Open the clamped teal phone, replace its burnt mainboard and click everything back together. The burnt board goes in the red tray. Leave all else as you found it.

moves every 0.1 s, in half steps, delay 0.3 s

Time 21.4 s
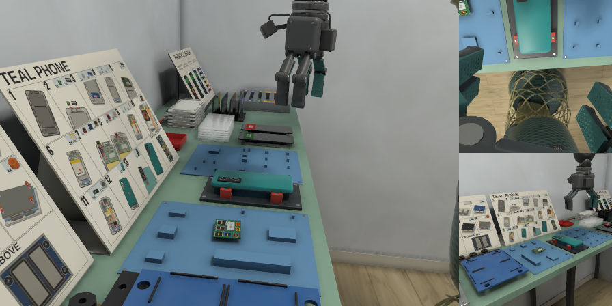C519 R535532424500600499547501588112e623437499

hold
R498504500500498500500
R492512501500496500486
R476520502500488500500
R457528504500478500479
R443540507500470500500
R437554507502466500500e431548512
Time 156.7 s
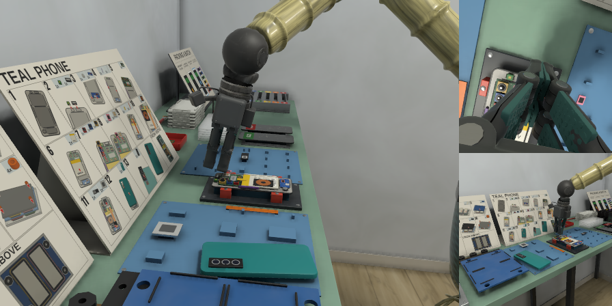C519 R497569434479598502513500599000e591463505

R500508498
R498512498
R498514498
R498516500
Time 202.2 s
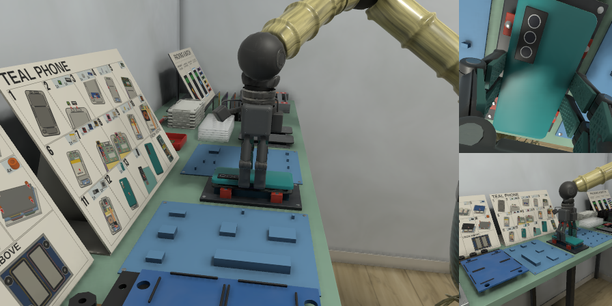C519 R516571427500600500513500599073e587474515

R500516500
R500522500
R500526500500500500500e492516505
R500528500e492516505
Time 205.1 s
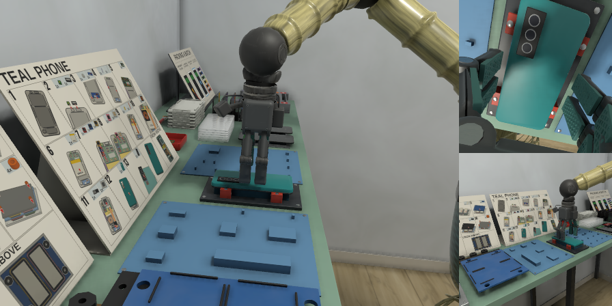C519 R516568427499600500513500599083e588473516

R539452495e529474509
R518456498e520482502
R504466498e512490499
R500478498e506494501
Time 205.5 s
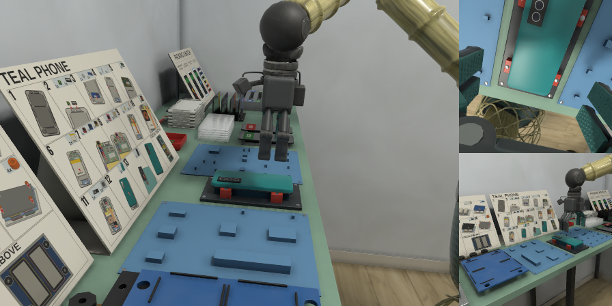C519 R526556426499600500513500599112e596466518

R500490500
hold
R500500500
hold
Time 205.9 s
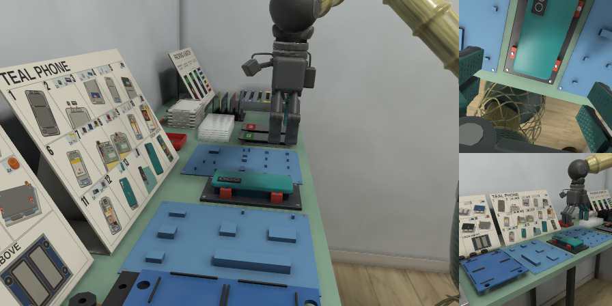C519 R528549425499600500513500599112e599463518

hold
hold
hold
hold
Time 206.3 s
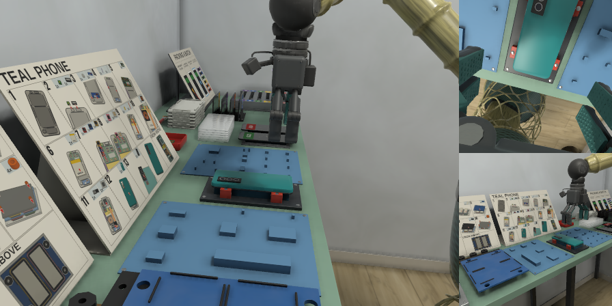C519 R528548425499600500513500599112e599463518

hold
hold
hold
hold
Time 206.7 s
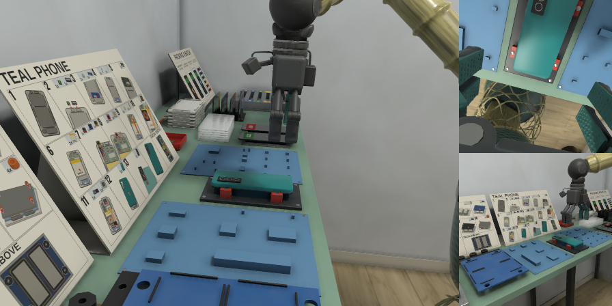C519 R528548425499600500513500599112e599463518

done
